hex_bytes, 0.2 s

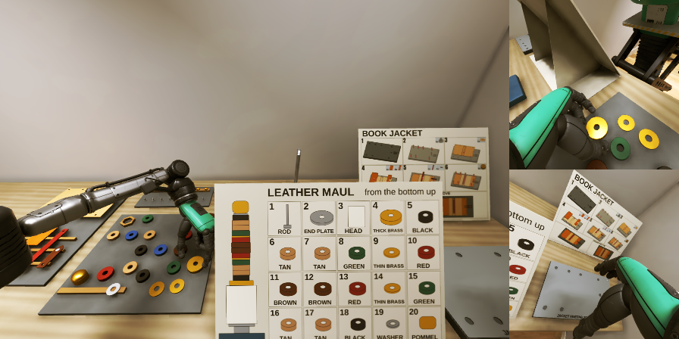R 446 214 191, 0 100 0, 33 0 95, 96, tips 15 -12 123, 21 106 124, 4 106 125, -13 107 122, -28 104 102. L -155 428 315, -17 88 -44, -93 -1 36, 35, tips 15 -12 124, 15 -81 126, 6 -44 74, -10 -40 66, -22 -39 60. Base. Camera 465, 0 49 87, 100 1 0

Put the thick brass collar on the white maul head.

8008008008008008000008008008008008008008008008008008008008008008007E57FF830800800800AB18008008007FB8177FA800800800800800800800800800800800800
